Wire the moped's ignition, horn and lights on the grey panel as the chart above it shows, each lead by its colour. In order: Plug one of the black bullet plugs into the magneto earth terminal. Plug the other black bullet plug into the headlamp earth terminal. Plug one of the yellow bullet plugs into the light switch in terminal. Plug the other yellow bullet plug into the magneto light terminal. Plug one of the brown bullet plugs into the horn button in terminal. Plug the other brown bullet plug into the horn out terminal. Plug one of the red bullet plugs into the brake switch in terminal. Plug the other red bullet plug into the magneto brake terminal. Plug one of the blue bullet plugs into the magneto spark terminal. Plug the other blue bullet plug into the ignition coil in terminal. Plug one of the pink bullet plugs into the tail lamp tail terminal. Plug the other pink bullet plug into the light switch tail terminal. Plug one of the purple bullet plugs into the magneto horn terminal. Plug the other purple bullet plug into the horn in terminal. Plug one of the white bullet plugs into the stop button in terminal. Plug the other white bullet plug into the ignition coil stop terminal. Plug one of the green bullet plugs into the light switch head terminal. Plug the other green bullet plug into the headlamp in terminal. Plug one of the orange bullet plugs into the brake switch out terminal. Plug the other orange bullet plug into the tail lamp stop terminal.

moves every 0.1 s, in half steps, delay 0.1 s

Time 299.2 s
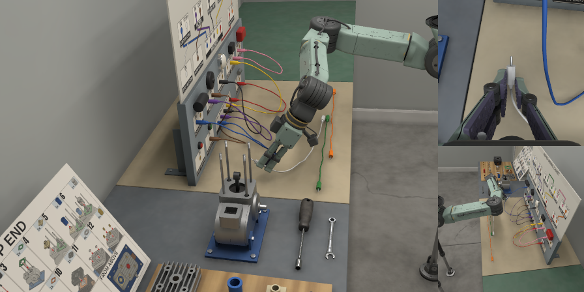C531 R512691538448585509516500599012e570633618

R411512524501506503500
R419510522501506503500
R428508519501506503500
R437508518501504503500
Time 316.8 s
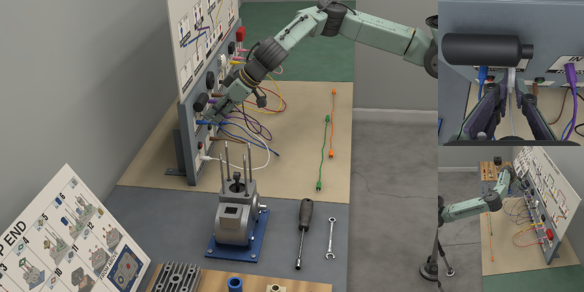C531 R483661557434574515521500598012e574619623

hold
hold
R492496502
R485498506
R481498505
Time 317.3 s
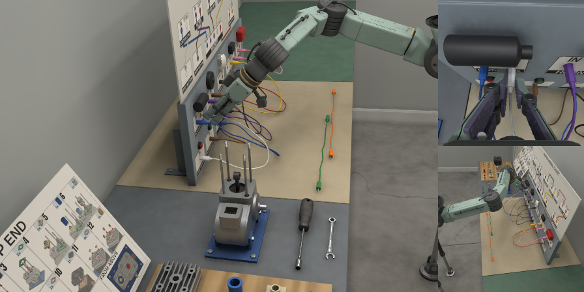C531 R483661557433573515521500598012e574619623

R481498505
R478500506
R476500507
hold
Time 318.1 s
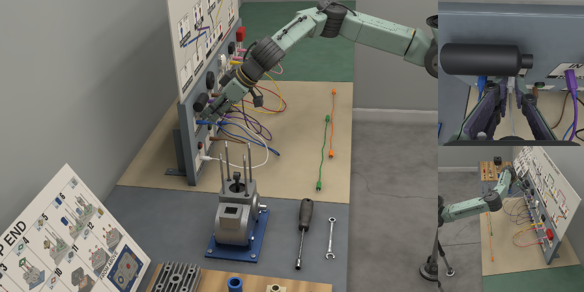C531 R481661558433573515521500598012e574620622

hold
hold
R500498500500500500510
hold
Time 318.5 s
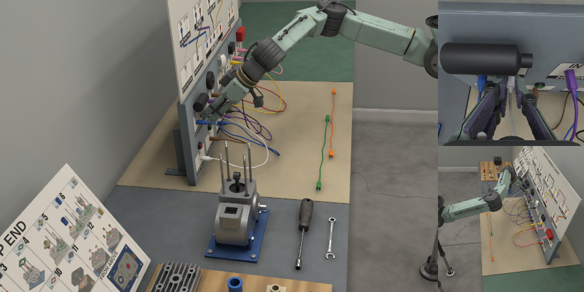C531 R481661558432572515521500598012e574619623

hold
hold
hold
hold
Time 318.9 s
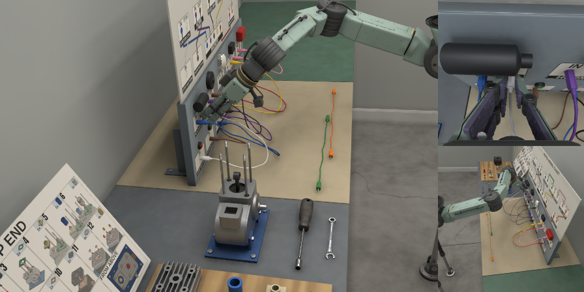C531 R481661558433572514521500598013e574619623

hold
hold
R502500501
R507496499
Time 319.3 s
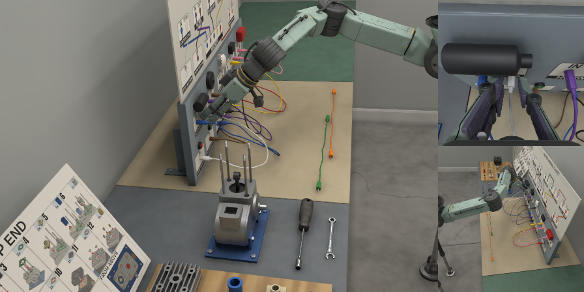C531 R481661558432572515521500598022e574619623

R516492495
R537484491500502500500
R558478486499508497500e502500505
R580474483498518492500e498498492
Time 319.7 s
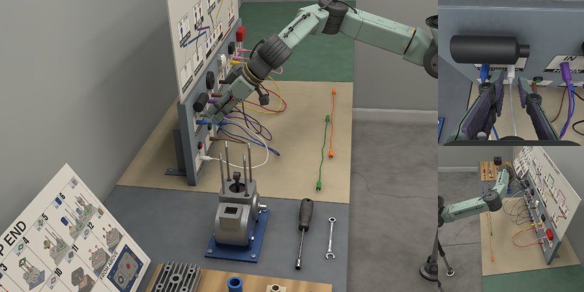C531 R486658556433572515522500598022e575617624

R598478483495530484512e499486481
R614488504493544480500e502480483
R620506532488556475522e505490503
R618526563485562473500e509504530
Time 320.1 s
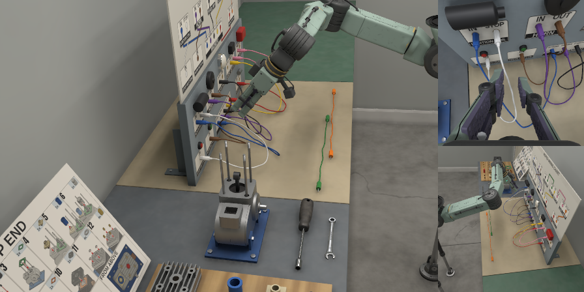C531 R507655555445579526544501590022e575615622

R610536582482562474500e516510554
R605544592481562476500e532498575
R604544594480562478500e543500588
R603544591477560480500e550514596
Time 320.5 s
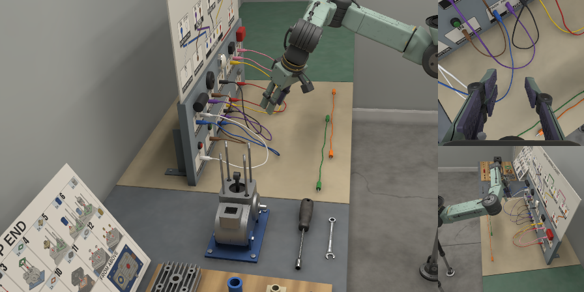C531 R529662572472590533577501563044e580616633

R603546591475562484500e566506603
R600544592473562487500e584504608
R601542590472560489500e597520613
R601546590471560491500e610542616
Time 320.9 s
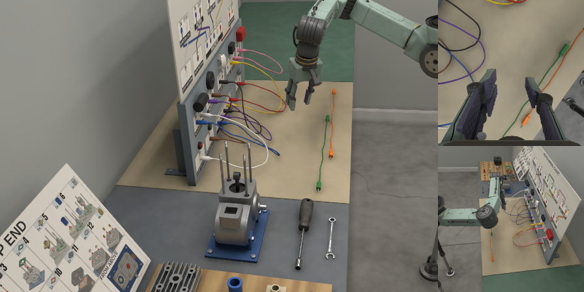C531 R553672593494598521598502520044e598618660

R597548585472558493500e622550606
R586550575474552497500
R571548562479542500500
R549540543487530499500
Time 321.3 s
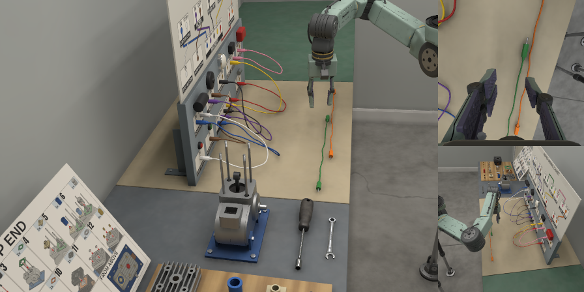C531 R569681606500600505599501488044e617626675

R528526524491518500500
R510512510
hold
R500500500
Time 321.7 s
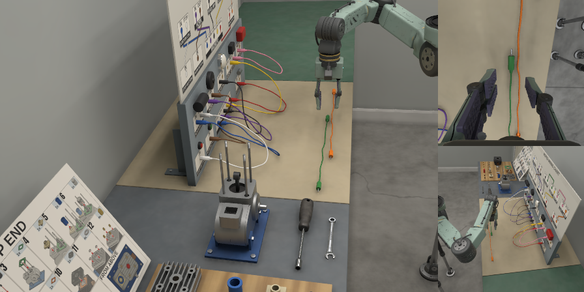C531 R574686611500600499597500477044e630633682

hold
R500502500500500500476
R500512500
R499524502500498500500
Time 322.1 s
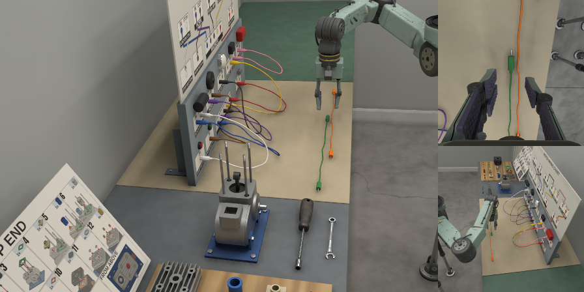C531 R574686611500600500597500477041e630633682

R497540501
R499550502502496501500
R500546500
R500534500
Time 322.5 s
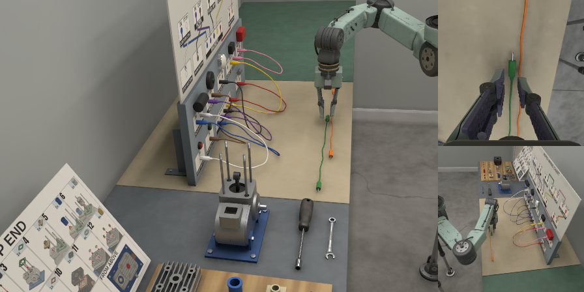C531 R574695612500600500598500479020e630638682

R501520498
R498510499
R489504503
R481502505
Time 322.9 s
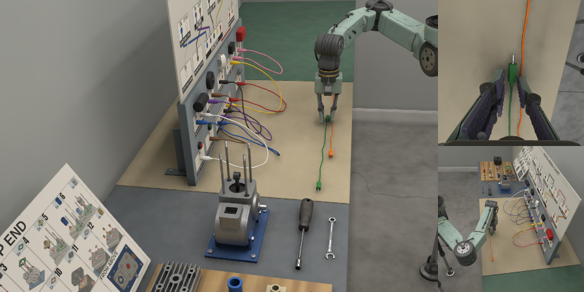C531 R573698611500600500598501479020e629639683

R485504503
R493506501
hold
hold
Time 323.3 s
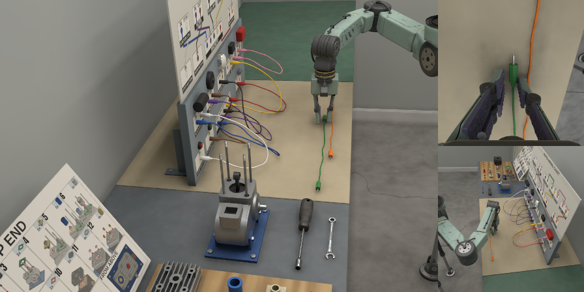C531 R571699612500600500598500479020e628640682

hold
R500500500500500500480
hold
hold
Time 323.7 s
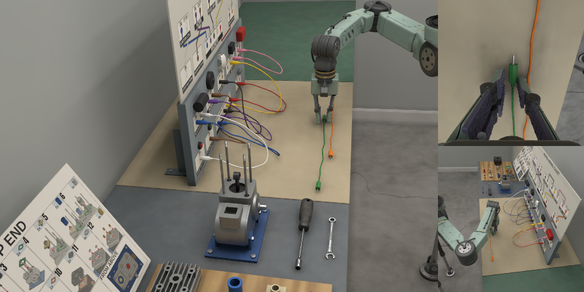C531 R571699612499600500598501479017e628640682

hold
hold
hold
hold
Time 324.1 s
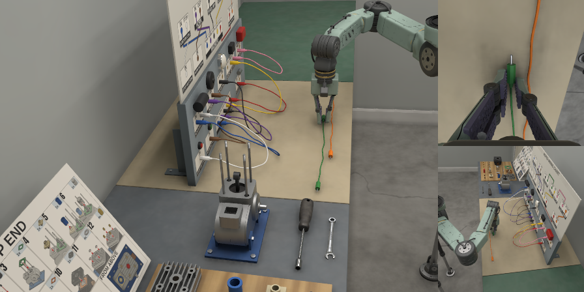C531 R571699612500600500598501479012e628640682

hold
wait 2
R500492500
R500480500e501482498
R500456500501496498500
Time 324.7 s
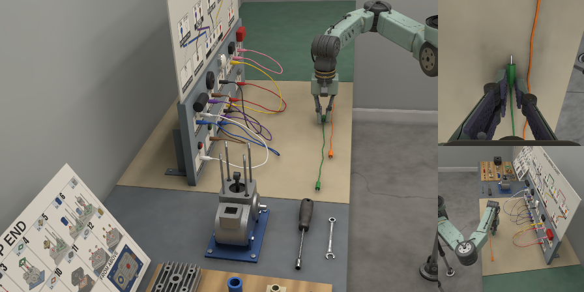C531 R571699612500600500598501479011e628640682

R498434504505486498500
R486422513513468498500
R472426521520450497500
R461440529523438499500e479434477
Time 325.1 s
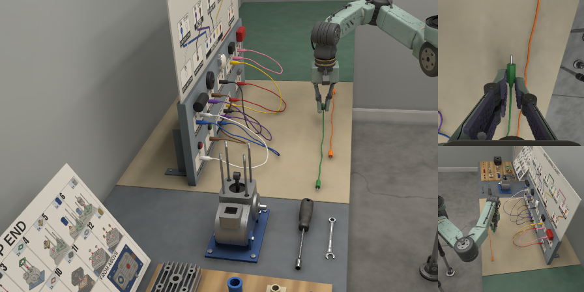C531 R569685614500600506600500494011e625630680

R455452532526434503500e490424476
R454462534526434507500e502448488
R454464534524434511500e507476495
R454464534523434513500e516492504
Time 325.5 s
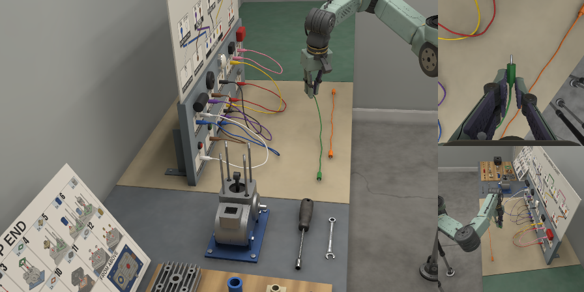C531 R561676619493598520594500535011e624620676

R454462534521434516500e528500511
R452462533520434518500e535506515
R448464533517436519500e539518520
R426470535514438519500e525542521
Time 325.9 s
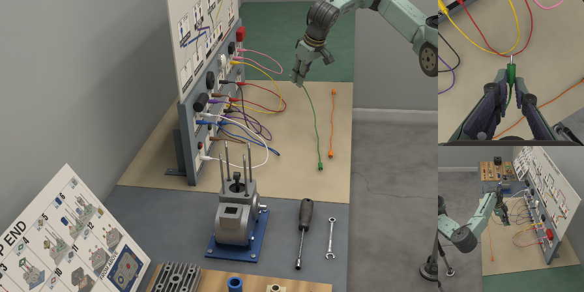C531 R550667627469591526564500577011e630621679

R406476537510444519500
R394490535507458516500
R398500528505474512500
R405506523502484508500e460516489
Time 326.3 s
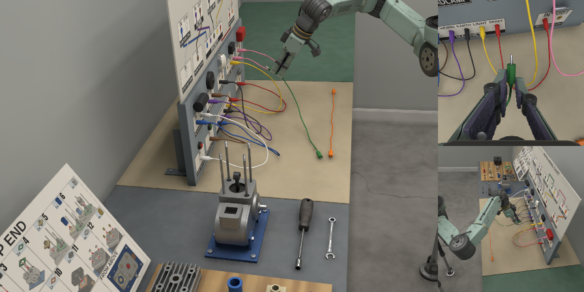C531 R534663634452586518535500594011e630628681

R410508521502490505500
R424508517500492504500
R436508513500494504500
R454504509501496503500
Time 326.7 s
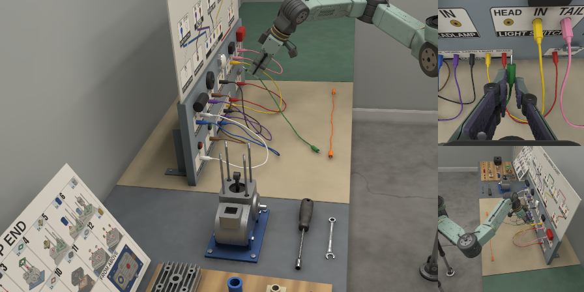C531 R516665638447584515527500596011e622631679

R472502505502496501500
hold
R497502501
hold
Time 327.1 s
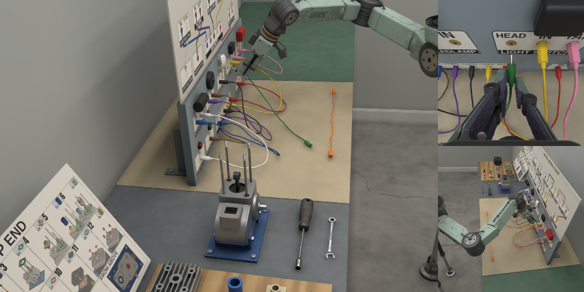C531 R509665640446583514524499597011e618633677

R500500500
hold
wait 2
R487500502
R477498504e488496493
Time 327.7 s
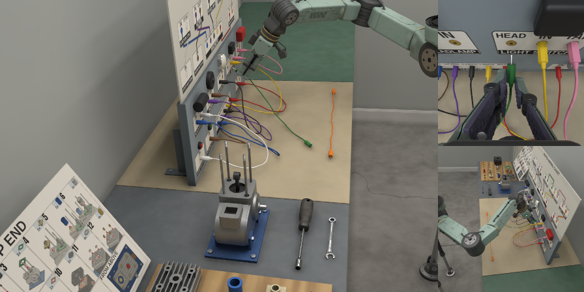C531 R508665640446583514524499597011e617633677

R477498504e486494492
R482498504499500502500e491498495
R486500504
R492502502
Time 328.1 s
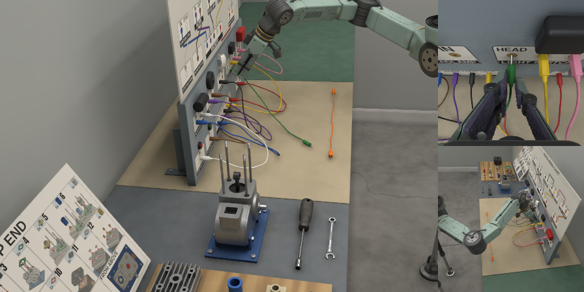C531 R504665641446583513524500597012e615632676

R495498502501500503500
R497494501502500505500
R500490500501498510500
R503484499504498514500
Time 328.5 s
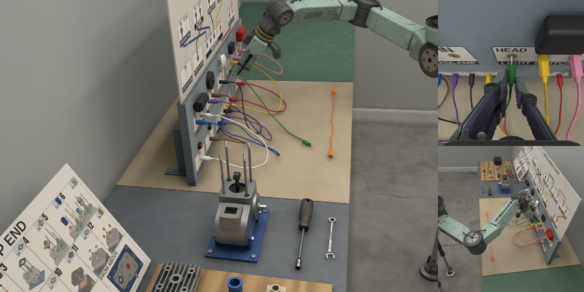C531 R504665641444582513524500597012e616633676

R503478499504498518500
R502476501504498518500
R499480502504496518500
R497482501503498515500
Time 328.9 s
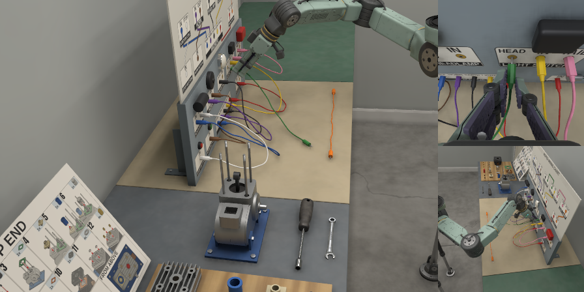C531 R505662641437576514522500598012e619634678

R497488501501500510500
R497490501501500507500
hold
hold
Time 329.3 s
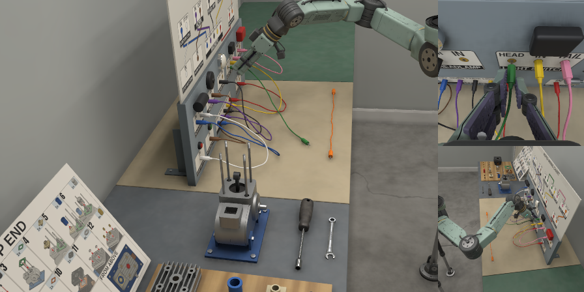C531 R505661641433573515522500598012e621635679

hold
hold
R497500501
R496502500
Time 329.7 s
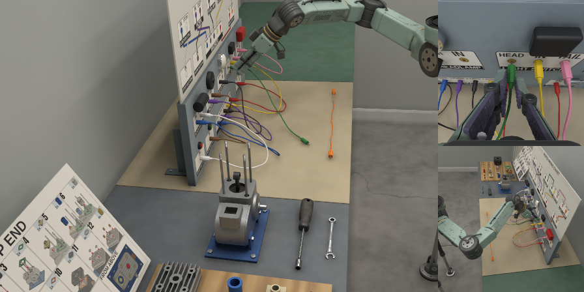C531 R505661641432572515522501598012e621635679

R492502502
R487500502
R485500503e491492495
R483502502
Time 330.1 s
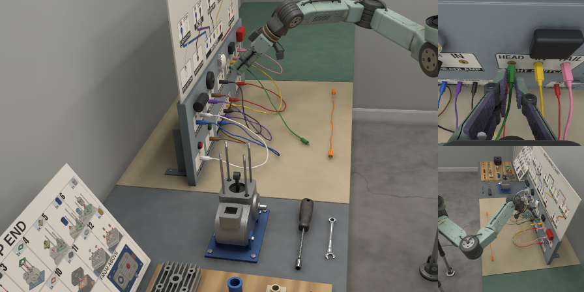C531 R504661641432572515522500598012e621636679

R482502504
R479502505
R482502504
hold
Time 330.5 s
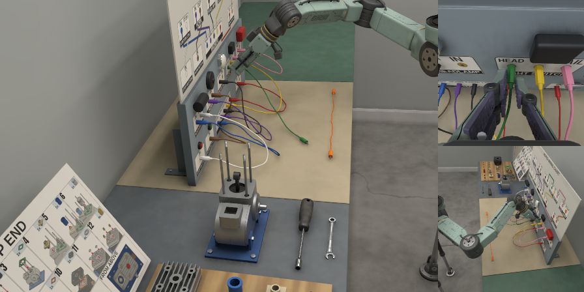C531 R503661641433572515522500598012e620635678

hold
hold
R493500501
R501500498
R503498499
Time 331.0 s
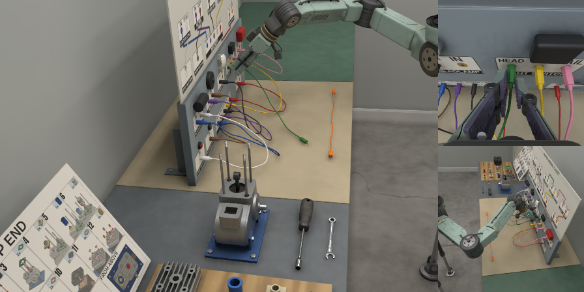C531 R503661641433572515522500598012e620635678

hold
R501498498
hold
R501498498500500500510
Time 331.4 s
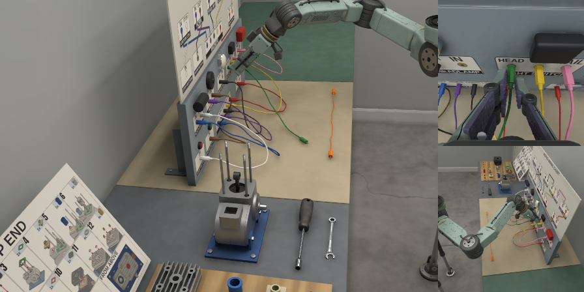C531 R503661641432572515522500598012e620635679

hold
hold
hold
R502500501
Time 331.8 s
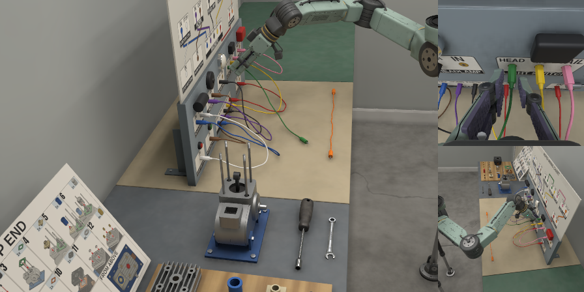C531 R503661641432572515522500598022e620635679

R507498499
R515494497
R532486492501496498500
R551478487500490496500e537484511
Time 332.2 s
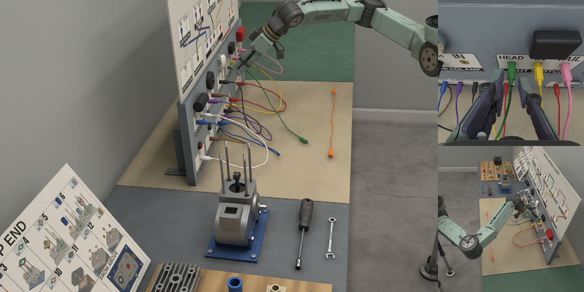C531 R505660641432572515521500598022e621635679

R571474482499480493500
R583476477500466488512
R585484469500452484500
R580492459500442479500e539512512
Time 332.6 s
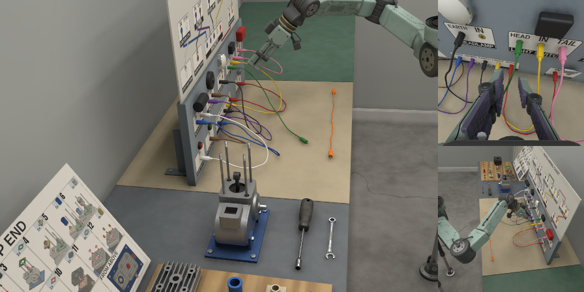C531 R523655636436577500498499600028e634634683

R562504450502436476500
R547512444505434475500
R534522439508434477500
R525524438511434481500e450506486
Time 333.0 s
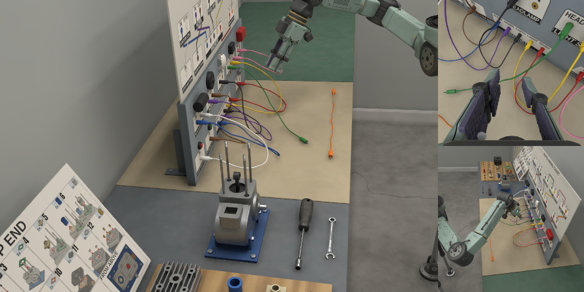C531 R533656626452585479460500592034e635636684

R525524438512434482500e448498483
R525524438514436483500e441498479
R525524438516436484500e437494474
R524524440518436487500e438494472
